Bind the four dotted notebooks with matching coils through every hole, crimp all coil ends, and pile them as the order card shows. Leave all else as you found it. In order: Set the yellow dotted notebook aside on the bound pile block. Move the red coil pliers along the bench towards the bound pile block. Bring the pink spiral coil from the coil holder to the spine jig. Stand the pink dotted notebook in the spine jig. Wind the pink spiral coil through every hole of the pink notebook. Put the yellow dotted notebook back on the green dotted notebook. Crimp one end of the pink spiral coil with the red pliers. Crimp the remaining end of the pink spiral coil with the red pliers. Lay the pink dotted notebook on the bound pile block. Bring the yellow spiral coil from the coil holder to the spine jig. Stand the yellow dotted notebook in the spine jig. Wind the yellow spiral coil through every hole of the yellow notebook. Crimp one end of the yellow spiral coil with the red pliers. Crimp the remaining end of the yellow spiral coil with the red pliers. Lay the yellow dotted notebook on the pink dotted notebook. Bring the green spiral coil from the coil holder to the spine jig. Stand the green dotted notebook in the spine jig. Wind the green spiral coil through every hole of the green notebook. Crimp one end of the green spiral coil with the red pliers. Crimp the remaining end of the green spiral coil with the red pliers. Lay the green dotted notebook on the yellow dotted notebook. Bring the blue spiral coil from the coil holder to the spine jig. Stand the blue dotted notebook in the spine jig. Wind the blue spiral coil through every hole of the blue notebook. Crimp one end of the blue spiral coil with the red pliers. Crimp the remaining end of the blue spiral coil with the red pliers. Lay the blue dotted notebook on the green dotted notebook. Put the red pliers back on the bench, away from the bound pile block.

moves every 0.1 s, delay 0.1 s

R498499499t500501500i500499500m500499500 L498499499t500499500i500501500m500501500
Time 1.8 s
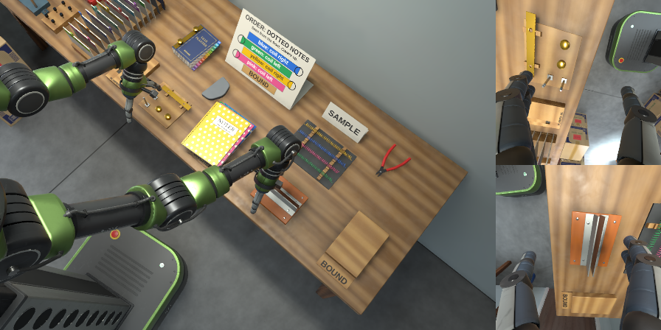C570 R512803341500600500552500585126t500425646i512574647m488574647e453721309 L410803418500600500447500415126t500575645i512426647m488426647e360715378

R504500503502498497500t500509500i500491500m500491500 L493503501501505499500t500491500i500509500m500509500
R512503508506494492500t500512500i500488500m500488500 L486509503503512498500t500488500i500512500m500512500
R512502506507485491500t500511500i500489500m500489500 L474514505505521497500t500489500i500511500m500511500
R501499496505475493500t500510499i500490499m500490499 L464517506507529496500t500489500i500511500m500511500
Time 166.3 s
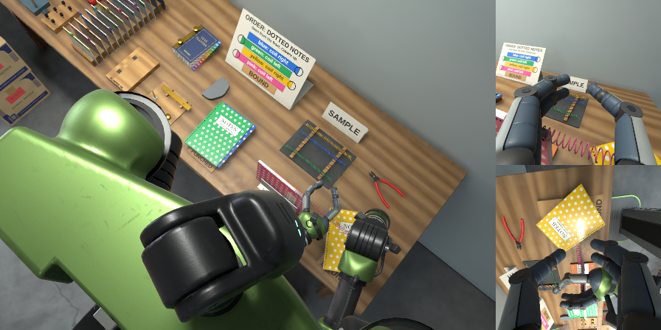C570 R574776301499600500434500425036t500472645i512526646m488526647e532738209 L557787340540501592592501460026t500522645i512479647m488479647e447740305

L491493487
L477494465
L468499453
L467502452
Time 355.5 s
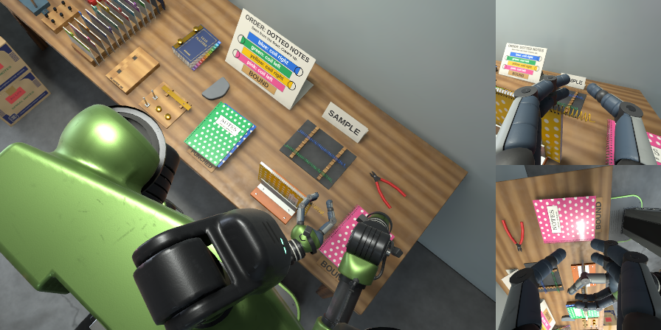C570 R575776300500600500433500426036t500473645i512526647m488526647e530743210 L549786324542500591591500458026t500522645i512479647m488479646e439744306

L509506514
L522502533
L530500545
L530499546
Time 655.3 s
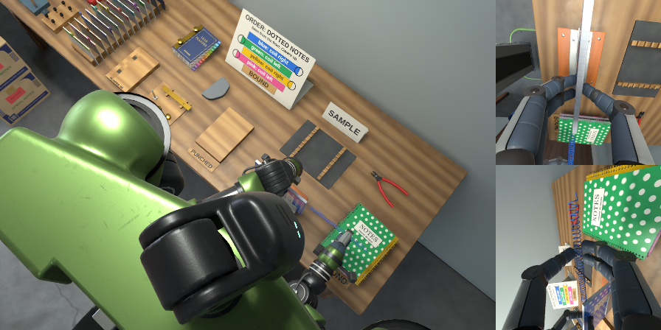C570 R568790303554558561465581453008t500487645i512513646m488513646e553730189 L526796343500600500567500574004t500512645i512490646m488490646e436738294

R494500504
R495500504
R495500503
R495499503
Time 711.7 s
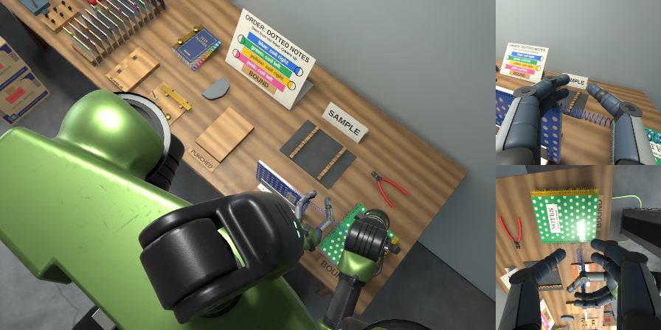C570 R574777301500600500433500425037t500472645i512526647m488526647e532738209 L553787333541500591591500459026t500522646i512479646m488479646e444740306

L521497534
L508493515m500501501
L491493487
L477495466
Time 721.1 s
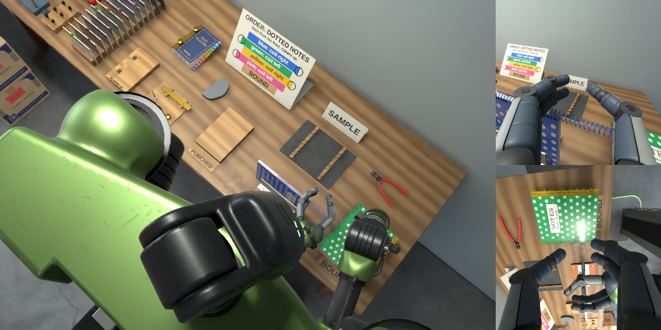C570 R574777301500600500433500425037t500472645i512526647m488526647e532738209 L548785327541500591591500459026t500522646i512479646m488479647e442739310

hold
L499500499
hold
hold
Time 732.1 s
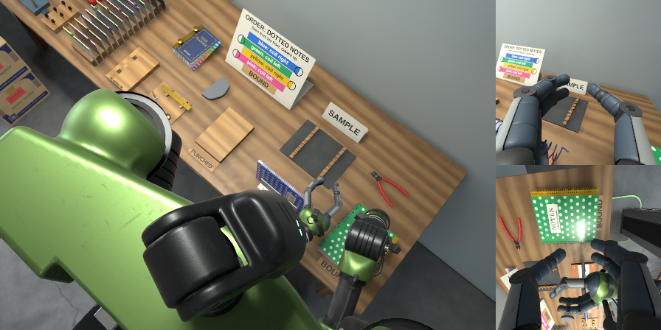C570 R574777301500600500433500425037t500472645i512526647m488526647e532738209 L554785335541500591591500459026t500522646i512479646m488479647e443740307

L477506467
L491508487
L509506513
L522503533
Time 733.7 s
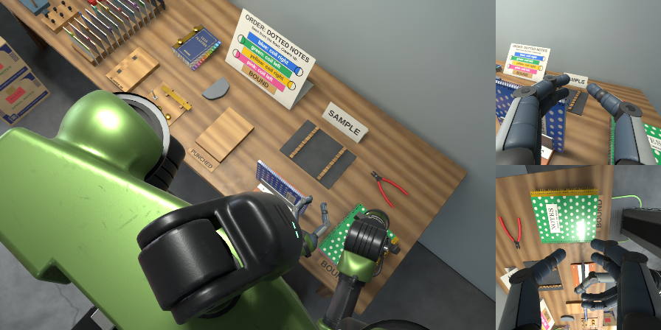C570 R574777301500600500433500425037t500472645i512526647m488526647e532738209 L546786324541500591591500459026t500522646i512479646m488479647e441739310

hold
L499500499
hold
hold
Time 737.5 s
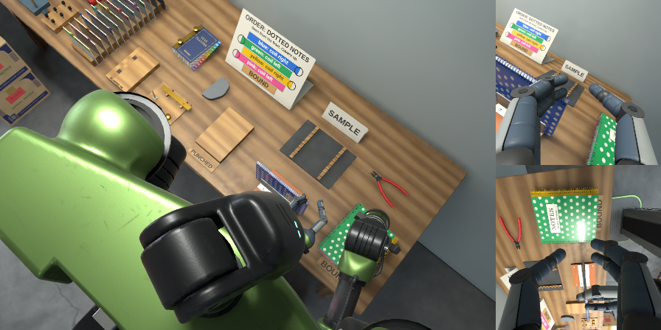C570 R574777301500600500433500425037t500472645i512526647m488526647e532738209 L542784327538521590588462472032t500525646i512476646m488476647e436738313

L484492510466493471500
L484492510466493471500
L484492510466493472500
L484493511465493472500
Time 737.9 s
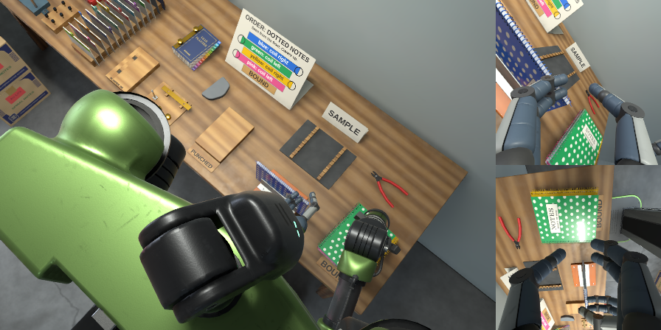C570 R574777301500600500433500425037t500472645i512526647m488526647e532738209 L537782330542542580571429500032t500525646i512476646m488476647e427735315

L484493511465493474500
L483495514463492484500
L484497516462492495500
L486500517464493509500
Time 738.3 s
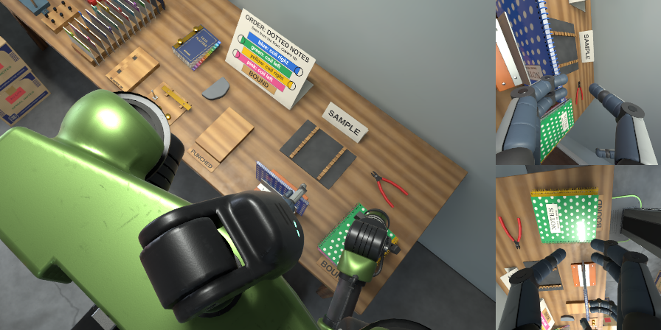C570 R574777301500600500433500425037t500472645i512526647m488526647e532738209 L532781334549561562550422538032t500525646i512476646m488476647e416731313

L489501516468496517500
L491501515471499522500
L493501514472500523500
L495502514473501523500
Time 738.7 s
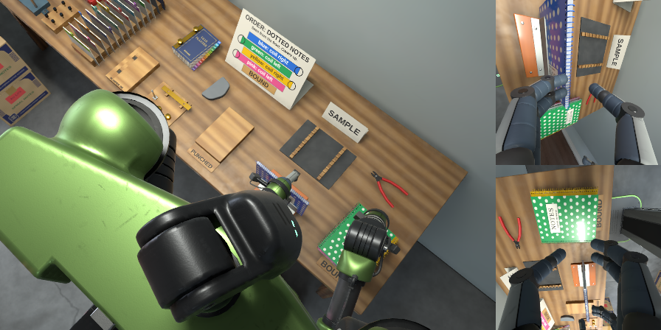C570 R574777301500600500433500425037t500472645i512526647m488526647e532738209 L527782339531588536558452566032t500525646i512476646m488476647e416731297

L494505515472501524500
L494509514474502524500
L496518510480502517500
L498527504489502510500
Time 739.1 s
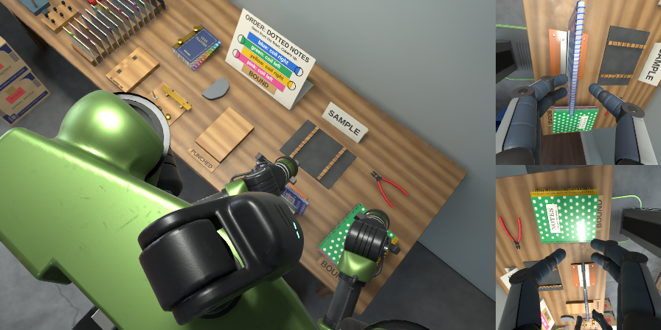C570 R574777301500600500433500425037t500472645i512526647m488526647e532738209 L525785344506600507566491575032t500525646i512476646m488476647e433737292

L498533501
L498534499
L498532499
L499528499t500494500i500505500m500506500
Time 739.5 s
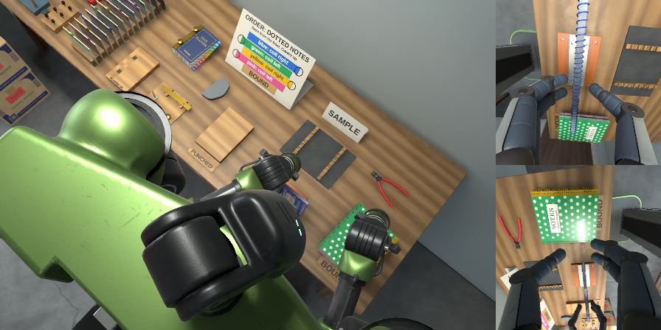C570 R574777301500600500433500425037t500472645i512526647m488526647e532738209 L524795345500600500567500574032t500525646i512476646m488476647e435738292

L500519499
Lt500494500
Lt500494500i500505500m500506500
Lt500494500i500505500m500506500
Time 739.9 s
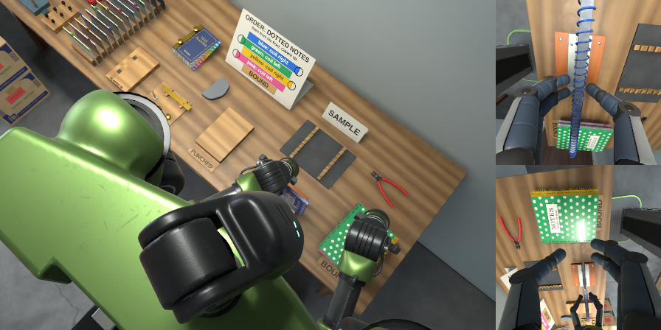C570 R574777301500600500433500425037t500472645i512526647m488526647e532738209 L524801345500600500567499574021t500519646i512481646m488482647e435738293

Lt500494500m500506500
Lt500494500i500505500m500506500
Lt500494500i500505500m500506500
Lt500494499i500505500m500506499
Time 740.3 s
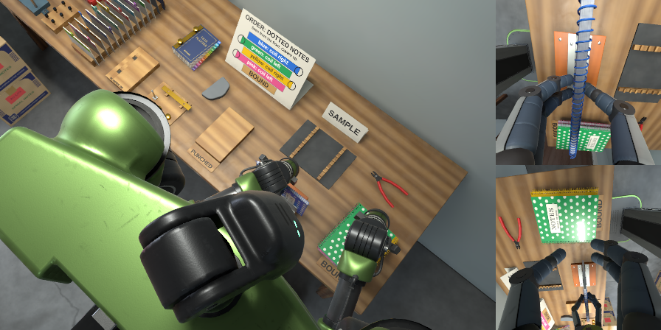C570 R574777301500600500433500425037t500472645i512526647m488526647e532738209 L524801345500600501567499574008t500512646i512486646m488488647e435738293

Lt500499499i500505500m500501499
Lt500497499i500501500m500503499
Lt500488495i500507497m500510496
Lt500479489i500513493m500517493
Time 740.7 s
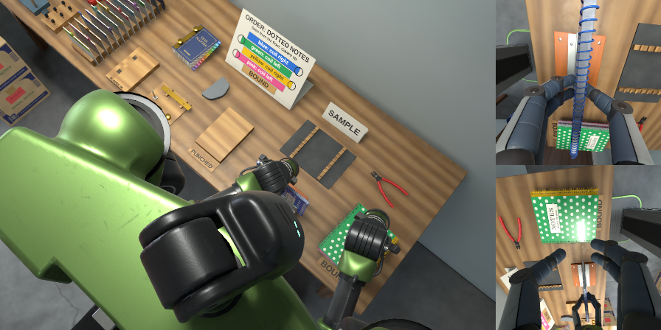C570 R574777301500600500433500425037t500472645i512526647m488526647e532738209 L524801345500600501567499574005t500510646i512488647m488489647e435738293

Lt500475486i500518491m500521490
hold
Lt500477487
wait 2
R503503512500501500500t500495500i500505500m500505500 L500487500
R508507526t500487500i500513500m500513500 L499474500
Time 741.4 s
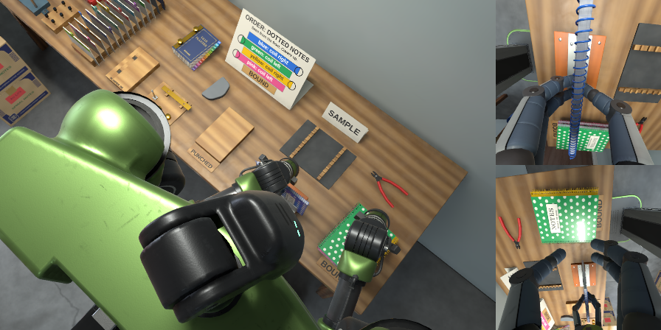C570 R574777301500600500433500425037t500472645i512527647m488526647e532738210 L524802344500600500567499574002t500508645i512489646m488489647e435738293

R516511542501503500500t500479500i500521500m500521500 L499462500
R523513551501504499500t500481500i500519500m500520500 L500456501500499500500
R527513557502506499500 L504455508500495496500
R527513559501506500500 L509456518500490492500
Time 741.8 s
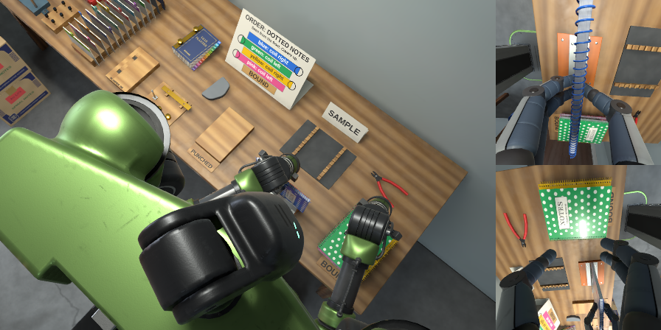C570 R579780315500600501431501428076t500452646i512546647m488546647e538740225 L524790345501600501567499574002t500508645i512489646m488489647e435738292

R524513560501506500500 L515466531500483485500
R521514561500505500500 L520476539501478480500
R517515561500504500500 L523485544501476476500
R514515562500503500500 L525489544501476473500
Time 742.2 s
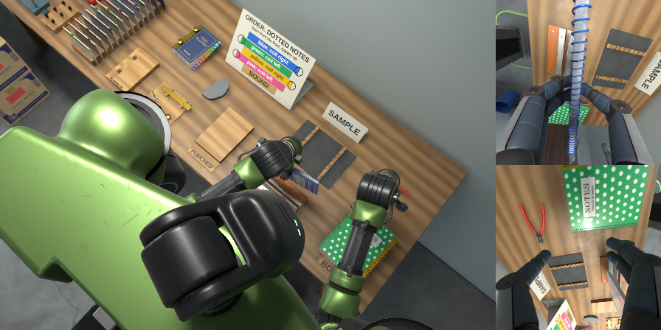C570 R588785336500600501426500433083t500449645i512549647m488550647e546739245 L530779355517598503550489586002t500508645i512489646m488489647e440739292

R513515562500503499500 L527490543501478471500
R511515561500503499500 L527491540501479470500
R509513553 L528491538501481469500
R506510542500502500500 L529491536501482468500
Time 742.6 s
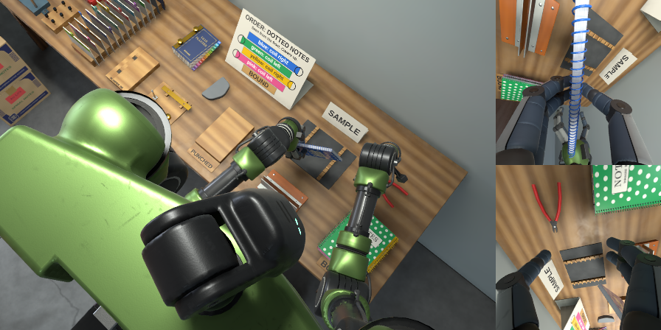C570 R592791357500600500424500435083t500449645i512549647m488550647e552734265 L540776370547588511521477595002t500508645i512489646m488489647e444739292

R504506525 L531491534500484467500
R501502512 L532490532499485467500
L533489529499487466500t500478488i500518491m500521490
L533488527498488467500
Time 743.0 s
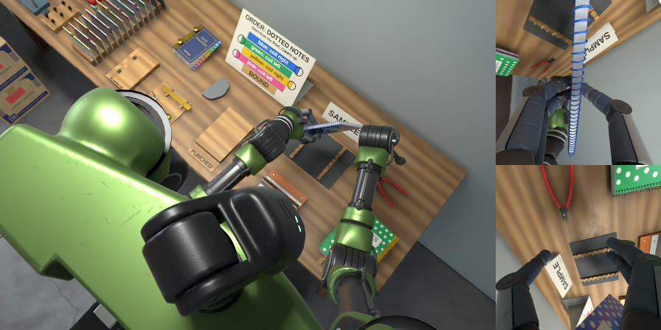C570 R593793366500600499423500436083t500449645i512549647m488550647e553730272 L551772383572565522493475597002t500508645i512489646m488489647e448740295

L533488525498491468500
L532487523497492469500
L533485523496494469500
L535481522495495468500
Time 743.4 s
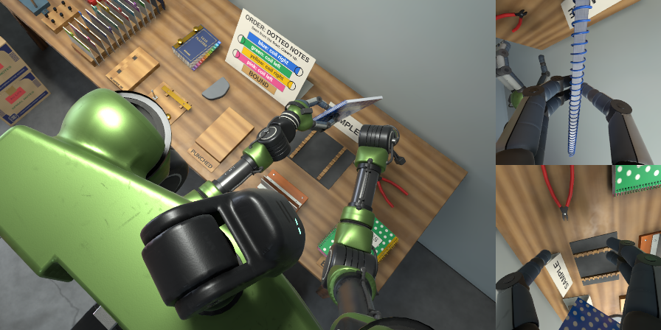C570 R593793366500600500423500436083t500449645i512549647m488550647e553730272 L562768392588536530474483595002t500508645i512489646m488489647e454741301

L535479521494496469500
L531479517494497472500
L524482513495498478500
L515488507
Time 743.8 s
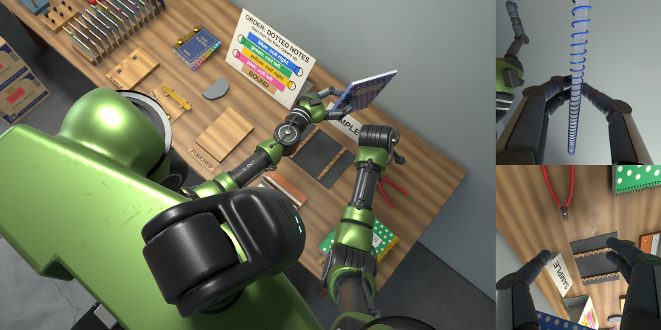C570 R593793366500600500423500436083t500449645i512549647m488550647e553730272 L573761399594507533467499594002t500508645i512489646m488489647e463740309

hold
L501497500500500498500
hold
L499498499
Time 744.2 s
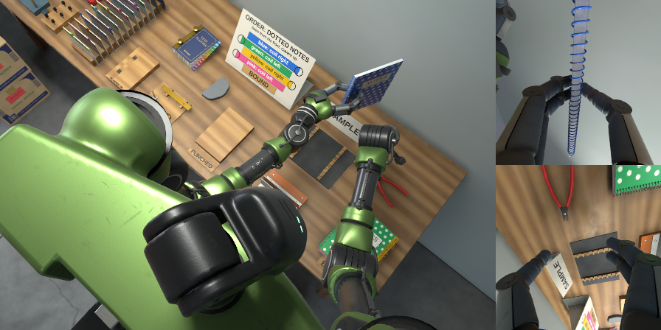C570 R593793366500600500423500436083t500449645i512549647m488550647e553730272 L576759401594500533467504594002t500508645i512489646m488489647e465740310

hold
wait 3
L499498498
hold
hold
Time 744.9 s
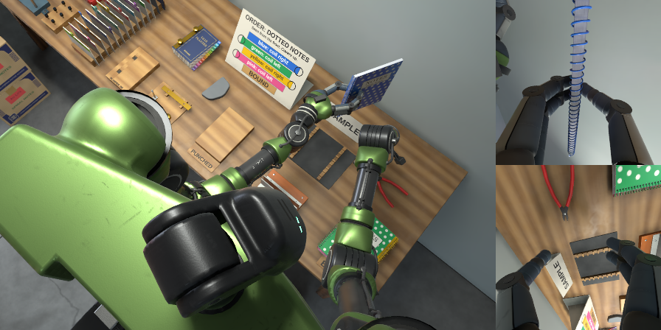C570 R593793366500600500423500436083t500449645i512549647m488550647e553730272 L576759401594500533467504594002t500508645i512489646m488489647e465740310

L500498498
Lt500479489i500519491m500522489
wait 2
B501493500
B502480500
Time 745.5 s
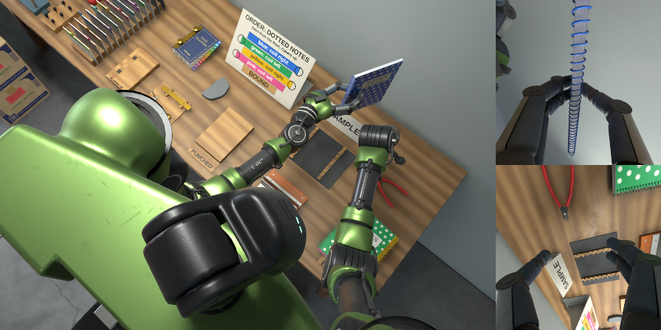C570 R593793366500600499423500436083t500449645i512549647m488550647e554730272 L576759400594500533467504594002t500508645i512489646m488490647e465740310

B503463500
B504452499
B505446499
B505448499
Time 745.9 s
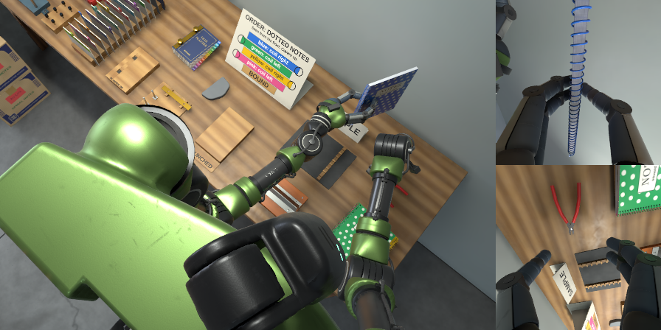C570 R608793355500600500423500436083t500449645i512549647m488550647e568730261 L591759389594500533467503594002t500508645i512489646m488490647e480740300

B504457499
B503473499
hold
hold
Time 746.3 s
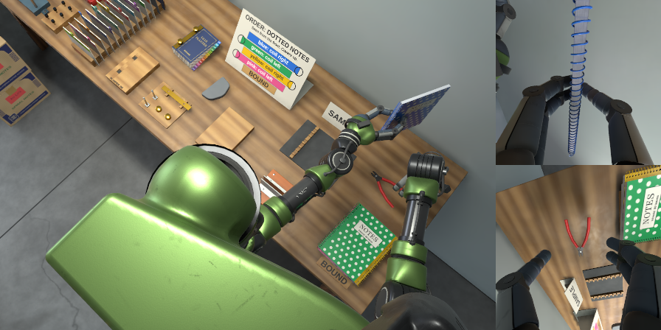C570 R621793346499600500423500437083t500449645i512549647m488550647e579730254 L604759381594501533467503594002t500508645i512489646m488490647e491740292

hold
hold
hold
hold
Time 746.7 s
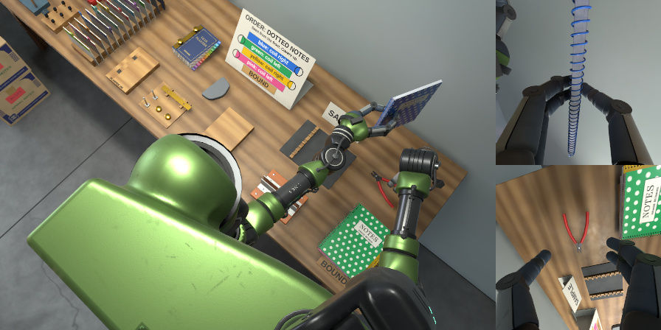C570 R617793349501600499423500436083t500449645i512549647m488550647e578730255 L600759383594500533467504594002t500508645i512489646m488490647e490740293

hold
hold
hold
hold
